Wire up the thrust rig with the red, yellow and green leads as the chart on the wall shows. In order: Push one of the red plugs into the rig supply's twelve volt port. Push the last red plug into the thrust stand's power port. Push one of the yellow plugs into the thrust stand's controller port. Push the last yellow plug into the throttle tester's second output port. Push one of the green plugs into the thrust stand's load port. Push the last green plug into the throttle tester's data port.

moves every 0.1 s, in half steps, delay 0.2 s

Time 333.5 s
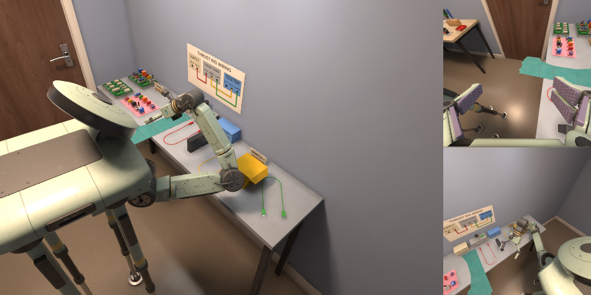C542 R441688504428562532549512586120e527720445

hold
B502503501
B507510505
B514519510
B520527515
B524532518
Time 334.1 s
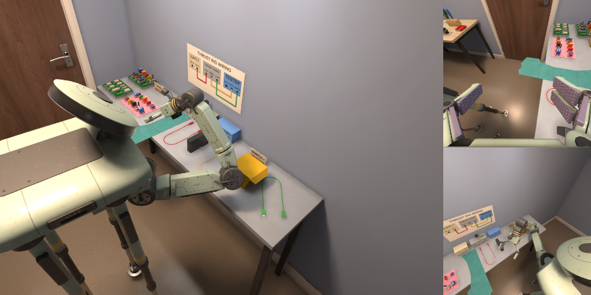C542 R440688507428562532548512587120e526720448

B526535519
B526534518
B523530516
B518525514
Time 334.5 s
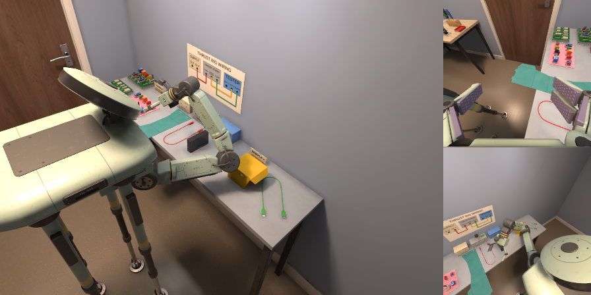C542 R432688531426562527543512589120e522720478

B512517510
B506508504
hold
hold
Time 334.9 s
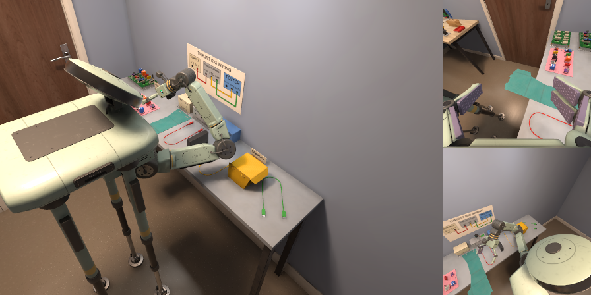C542 R427688542426562524540512591120e519720491

hold
hold
hold
R518522522512490495460
R536544546524480488460
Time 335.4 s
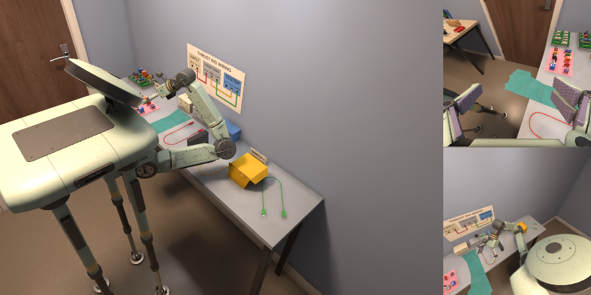C542 R428688541426562525540512591120e519720491

R544554557527476473460
R543552552524478454460
R539546543520484442460
R535540539517488436460e501406492
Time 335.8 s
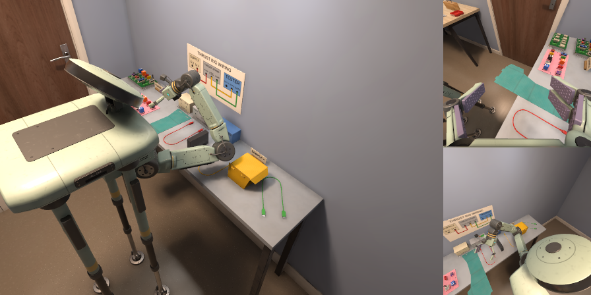C542 R435697551431568525527493596106e517725496

R532534536514488436500e503378466
R532532533516488438500e494388471
R532534533520488439500e488406473
R535536539518486443500e489428481
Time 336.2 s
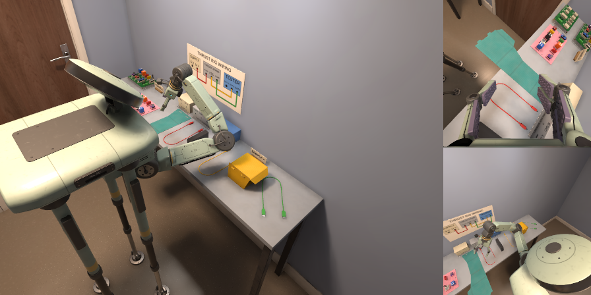C542 R442705558461588528511474596074e517709494

R540542545505474462500
R543552552489464478500
R543556552474462485500e484492534
R542552548463462484500e473476549
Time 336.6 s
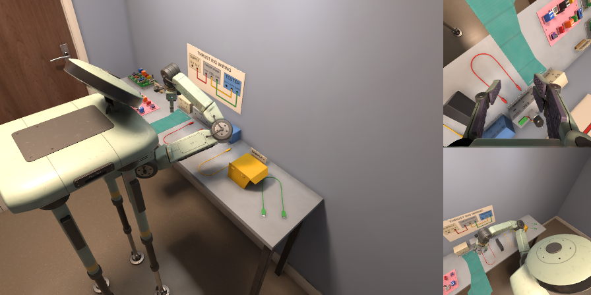C542 R450713567492594534485465593062e515696492

R544552549463460484500e466478559
R547558557470458486500e465482558
R545552554484460490500e476500543
R538542546496466495500
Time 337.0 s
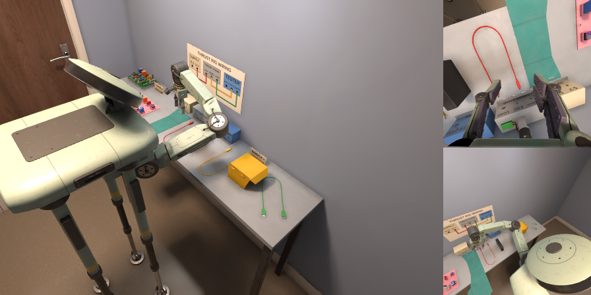C542 R461727580497600505451495587062e508693506

R528532534502476499500
R519522526502482499500
R509512514
R503504503
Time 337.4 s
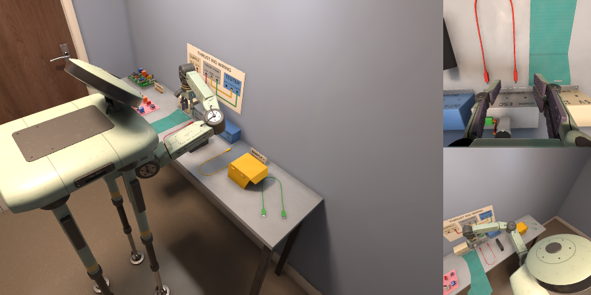C542 R468735588500600500433500574062e507696510

hold
hold
hold
R498528494501500502464
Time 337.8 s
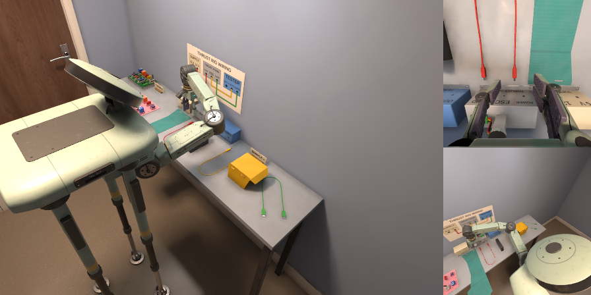C542 R469737590500600500430500572062e507697511

R495558488
R496570485500502500500
R497562487
R498550491
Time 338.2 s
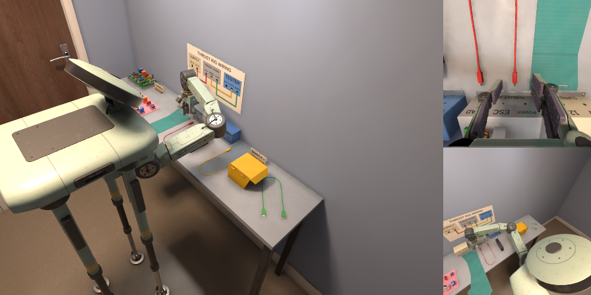C542 R469745588500600500430500572052e509701509

R500538497
R500518500
R500506500
hold
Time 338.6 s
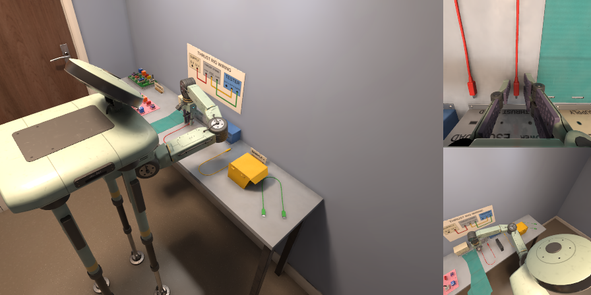C542 R468755587500600500431500572026e511706508

hold
R500502500
R500506500498500501500
R500508500
R500510500
R500510500
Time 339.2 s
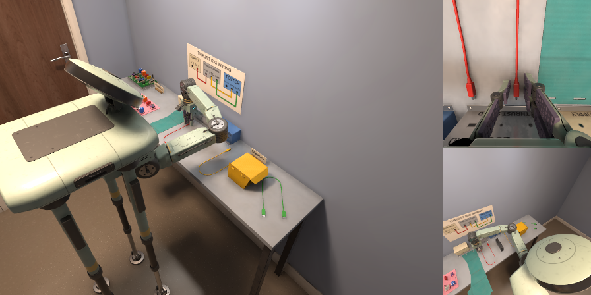C542 R468756587499600500431500572026e511707508

R500500500
hold
hold
hold
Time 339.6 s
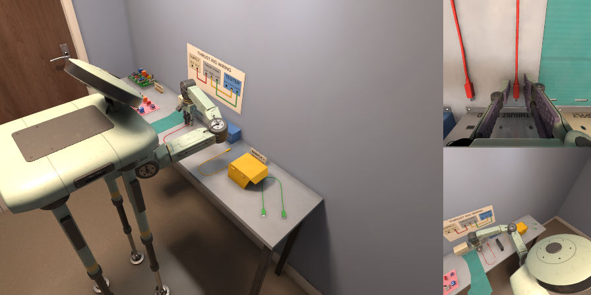C542 R468757587500600500431500572026e511707508

hold
hold
R500500497500502500474
hold
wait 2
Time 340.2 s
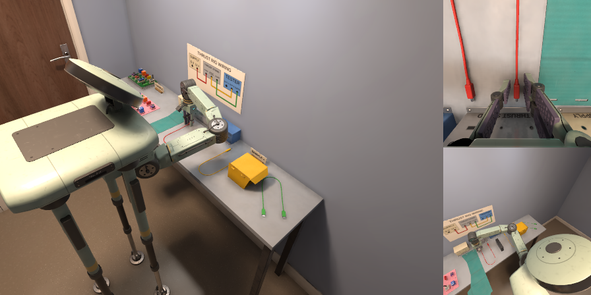C542 R468757586499600500432500573023e511707508

hold
hold
hold
R497472505
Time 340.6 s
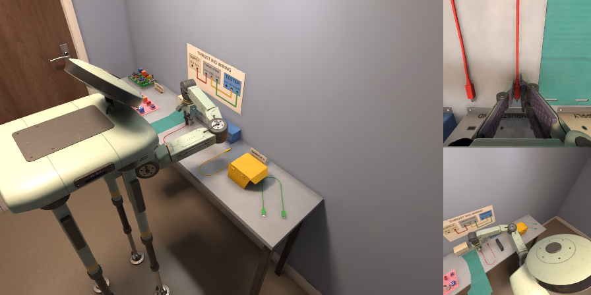C542 R468757586499600500432500573011e511707508

R487450513502500499500
R467460535500500497500
R446484558
R438496567
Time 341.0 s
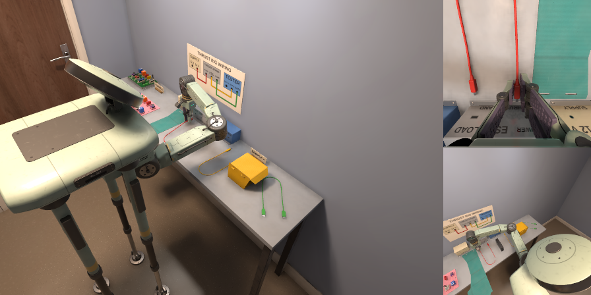C542 R466750589500600500432500573010e510704509

R439498564
R445498556
R456500547
R474502535
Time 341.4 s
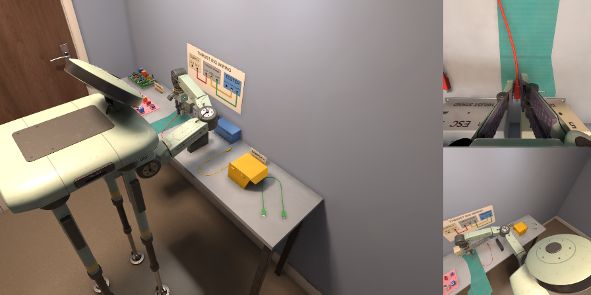C542 R453749603500600499431501573010e498702524

R489504525
R497502513
hold
R500500500
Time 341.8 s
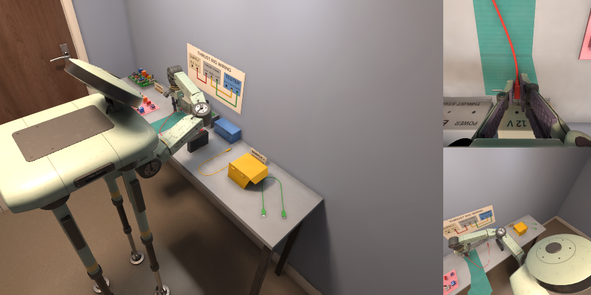C542 R448749610500600500432501573010e491702531

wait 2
R505500503
R511500507500498500500
R513500510
R513500510
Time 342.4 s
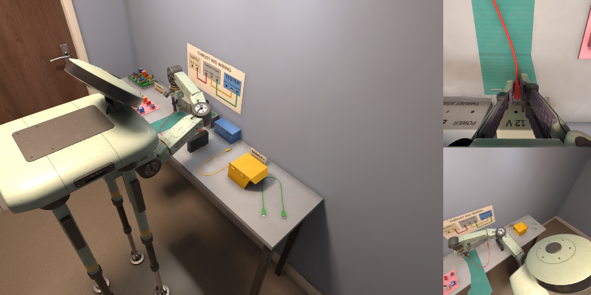C542 R448749610501600500432500573010e491702531

R510500509
R510500509
R510500509
R510500509
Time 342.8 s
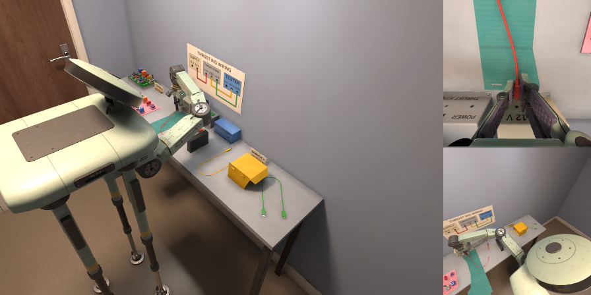C542 R451749612500600500431500572010e490702532

R508500509
R506500508
R506500508
R508500509
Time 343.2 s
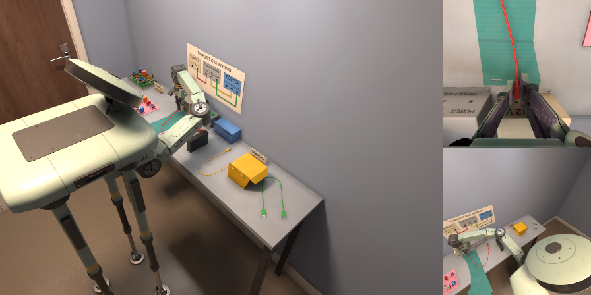C542 R453749614500600500431500572010e489702533

R510500509503500500500
R512500511
R513500513
R516500516
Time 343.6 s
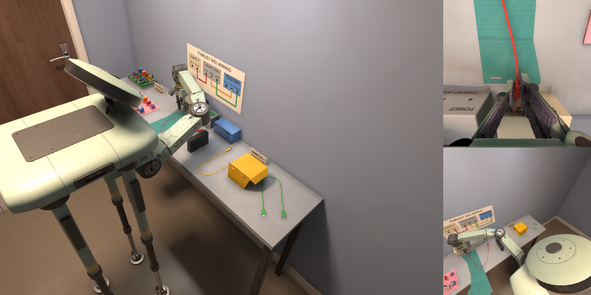C542 R454749615500600499431500572010e489703533

R518502519
R518502519
hold
hold
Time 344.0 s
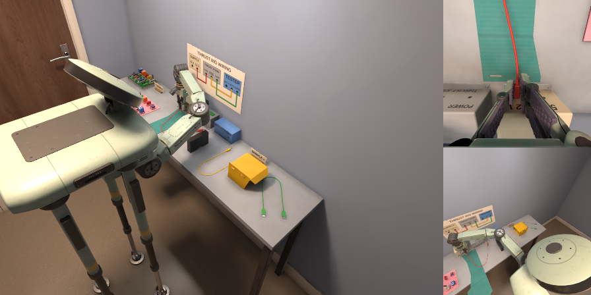C542 R455749616499600498431501572010e488703534

R508500506
R500500500
R499500498
hold
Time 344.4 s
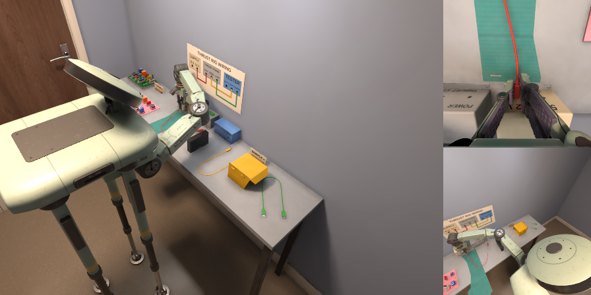C542 R455749616499600499431500572010e488703534

hold
R500500500500500500510
R500500500500500500508
hold
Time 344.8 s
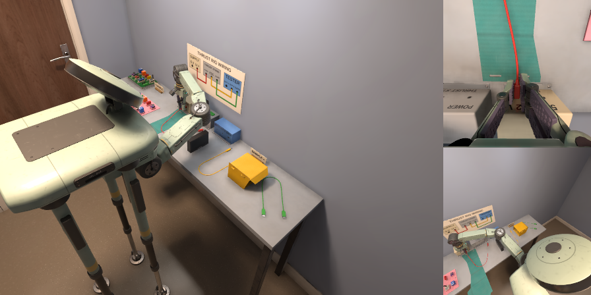C542 R455749616500600500431500572010e489703533

hold
hold
hold
R498470494500500500515
R500444484500502500500
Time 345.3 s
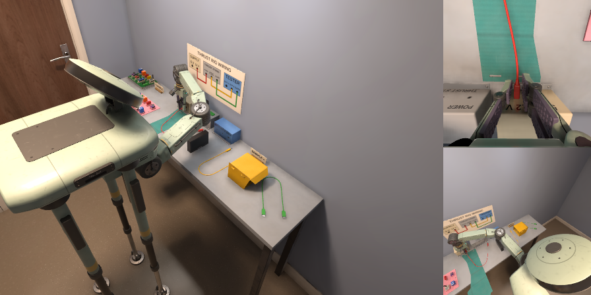C542 R455749616500600500431500572019e489703533

R520454458500508500500
R542482434499514498500
R553502422499516498500
R554508418498518501500
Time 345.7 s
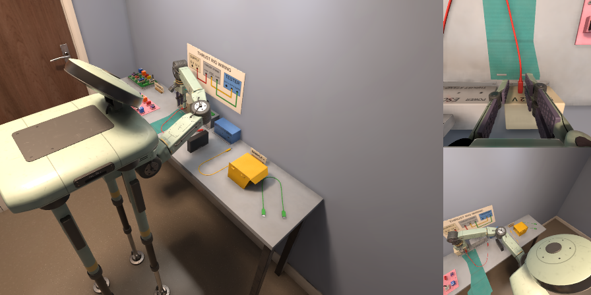C542 R456741611500600501433500574034e492698529

R556512420498518501500
R557512419498518501500
R556512420498518501500
R551510427497518500500
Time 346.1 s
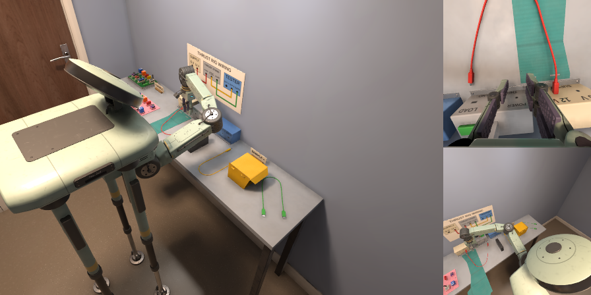C542 R468742594500600501443500582034e505698514

R544510435497516500500
R536508444498512501500
R528506459498508501500
R518504475499506498500
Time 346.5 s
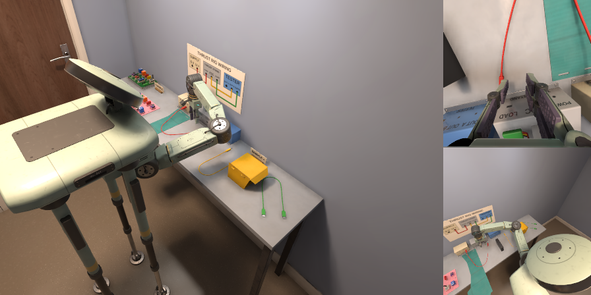C542 R479744578501600500454500589034e515700497

R510504487499504498500
hold
R500500500
hold
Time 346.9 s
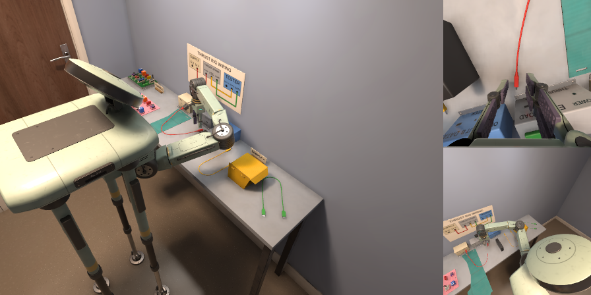C542 R483746572501600500458500591034e517700489

hold
R500526500500502500492
R499552498500504503500
R499552498e507534499
R500538500
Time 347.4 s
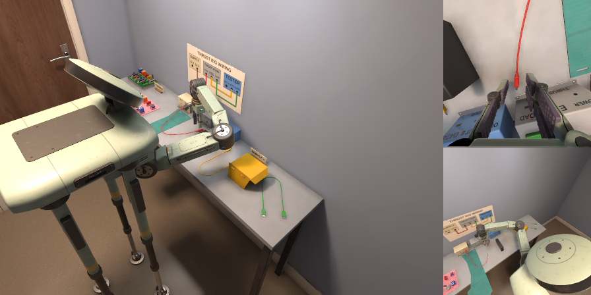C542 R483748571501600500459500591032e518701489

R498522501
hold
R500502500
R500500500500500500474
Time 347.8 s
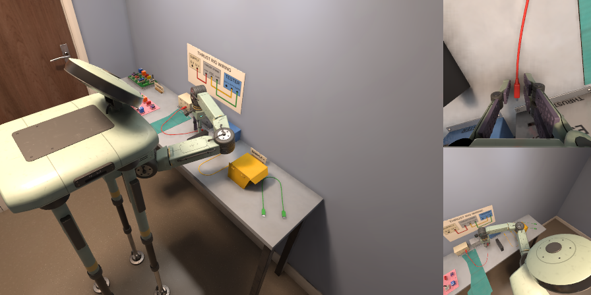C542 R483757571499600500460500592026e519707489

hold
hold
hold
hold
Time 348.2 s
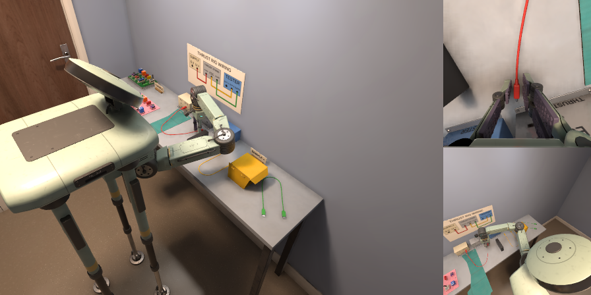C542 R483757571499600500460500592014e519707489

hold
hold
hold
hold
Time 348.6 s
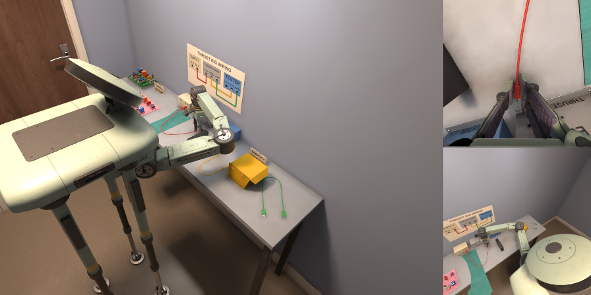C542 R483757571499600500460500592011e519707489

hold
R495472504
R489450512500496500500
R470458536500484497500
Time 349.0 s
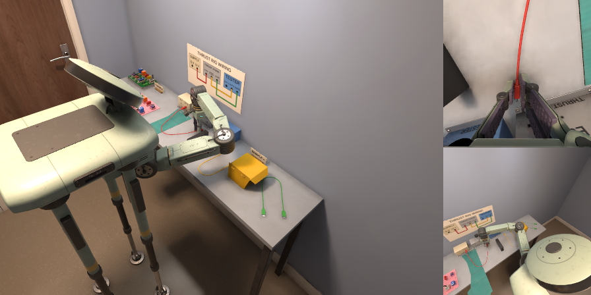C542 R483756571499600500460500592010e519707489

R451482557500472497500
R441494567502468499500
R443496566500468500500
R452496555500472500500
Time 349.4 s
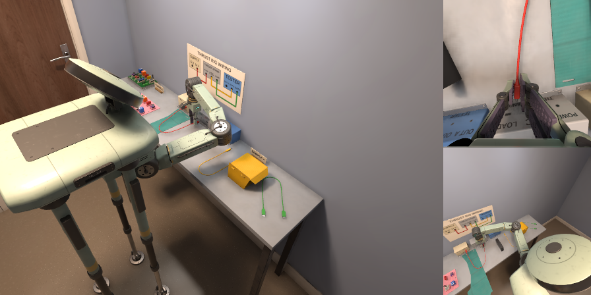C542 R473749583500600500444500583010e513702503

R466500547503478500500
R488504536503488500500
R506506526
R510506512
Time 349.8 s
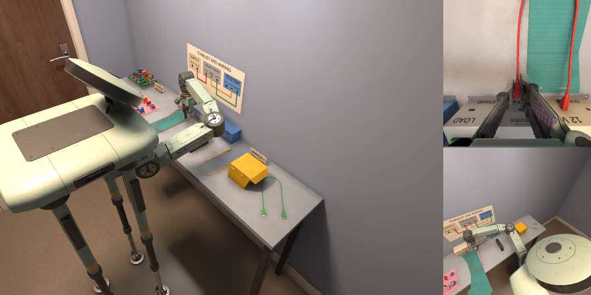C542 R466748592500600500432500573010e507702513

hold
R500500500
hold
hold
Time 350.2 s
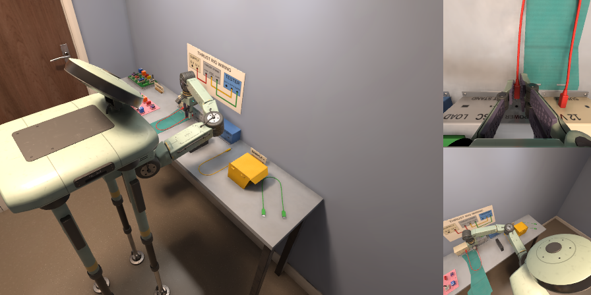C542 R467749595500600500431500573010e506703515

hold
R504500502500496500500
R508500504498494501500
R509500505
R508500506
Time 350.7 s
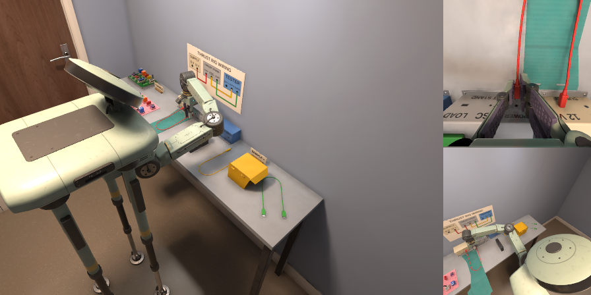C542 R468749595500600500430500571010e506703515

R506500508
R506500508
R508500506
R508500506
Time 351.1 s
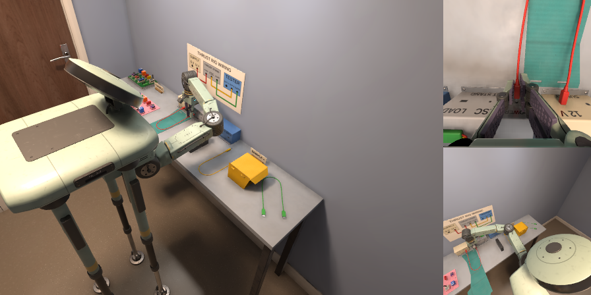C542 R469749597500600499429500571010e505703515

R509500508
R510500509
R512500511
R512500511
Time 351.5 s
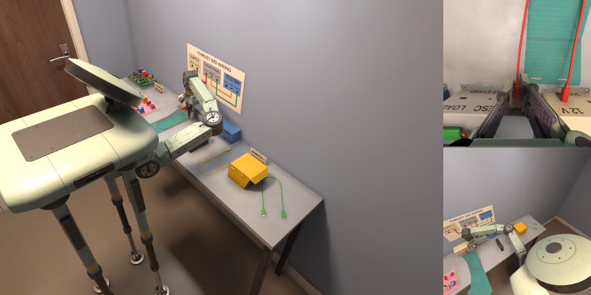C542 R471749598499600499429500571010e505703516

R512500511
R513500513
hold
R513500513
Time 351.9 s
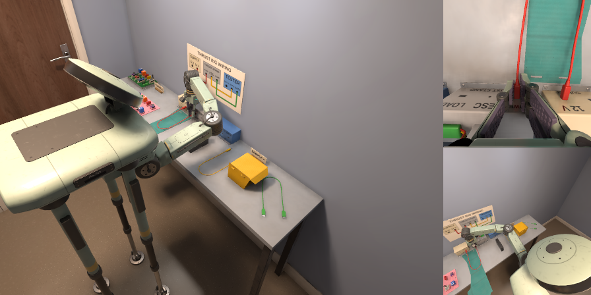C542 R471749598499600498429501571010e505703517

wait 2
R505500506
R500500500
R499500498
hold
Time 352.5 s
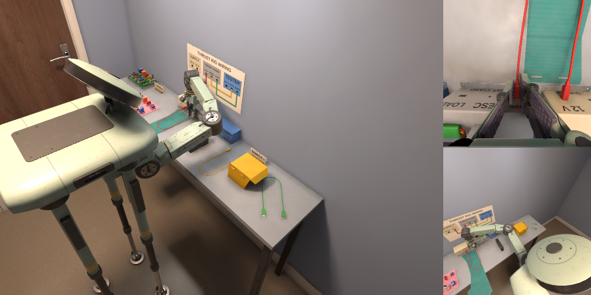C542 R471749599499600498429501571010e504703517

R500498500502500499500
hold
R500498500500500500510
R499498498500500500508
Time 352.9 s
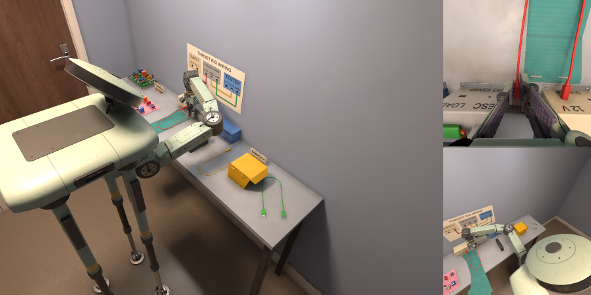C542 R471749598500600500429500571010e505703516

hold
hold
hold
hold
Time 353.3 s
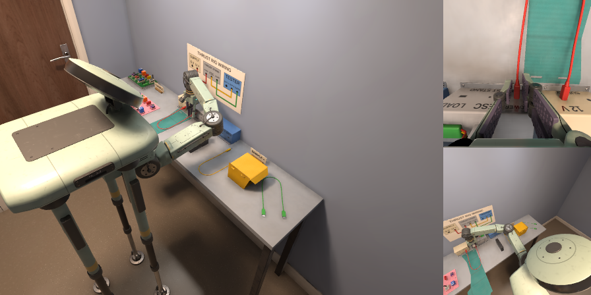C542 R471749598500600500429500571019e505703516

R499468496500500500514
R503440485502500499500
R524440460512502495500
R547454438522504492500
R562466428535504486500
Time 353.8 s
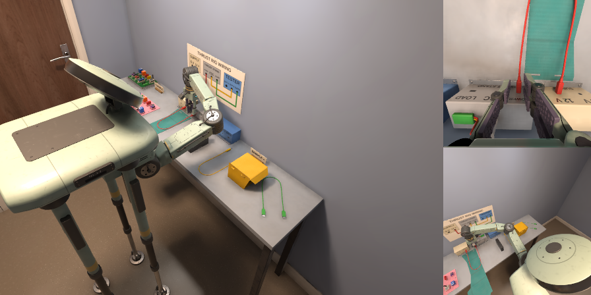C542 R472741596501600502429499571029e505700515

R562472428546504480500e558506353
R564478426546504474500e547516349
R567484424542504473500
R567490424522504479500
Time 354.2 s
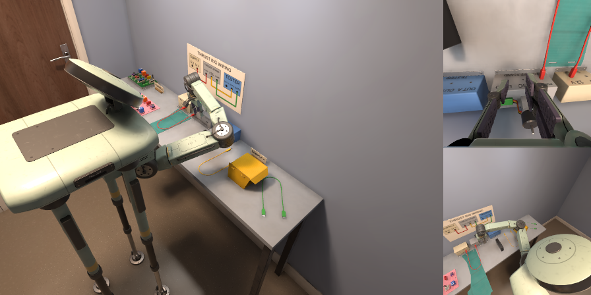C542 R485733580514594530431487571033e517697489

R568496423500506490500
R568502423475506505500
R565506422458504519500
R564508421453504528500
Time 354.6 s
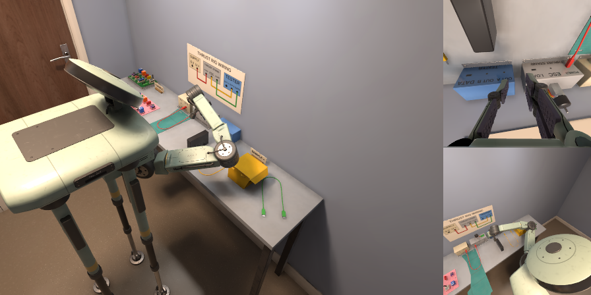C542 R500732563526588540432488572033e521700461

R563514419452504532500e493478482
R558526423462504529500e491476476
R553538430474504522500e488478461
R544544440486502512500e491494455
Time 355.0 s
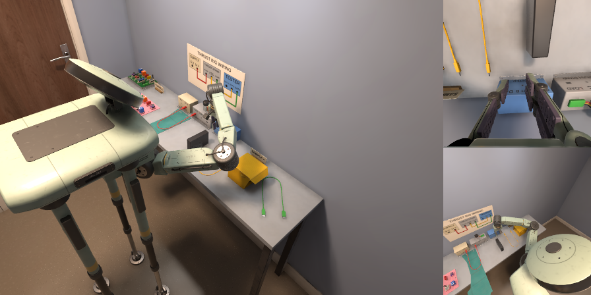C542 R514734546508599509435498576033e520698454

R536542452495502504500e495512457
R524534467500502500500
R516526476
R508512488
